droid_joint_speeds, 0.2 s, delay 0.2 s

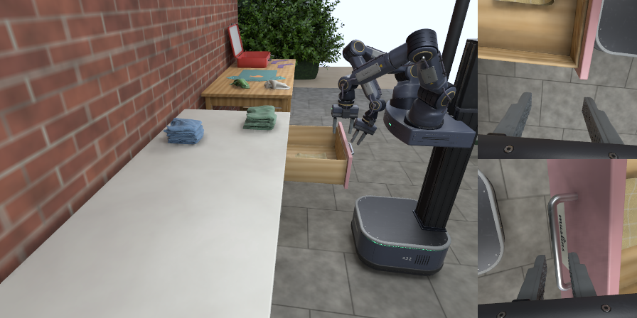R joints -18 75 19 125 -121 54 57, 320 3 745, 36 0 -93, 93 0 36, 25. L joints 35 37 41 109 -55 56 -51, 433 244 900, 0 -1 -100, -100 -3 0, 60. Torso joints 531. Base. Camera 639 1654 1457, 18 -87 -46, -98 -19 -3

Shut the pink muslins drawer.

[0.02, 0.07, -0.03, -0.04, -0.08, 0.02, 0.04, 0.77, 0.00, 0.00, 0.00, 0.00, 0.00, 0.00, 0.00, 0.45, 0.000, 0.000, 0.000, 0.00]
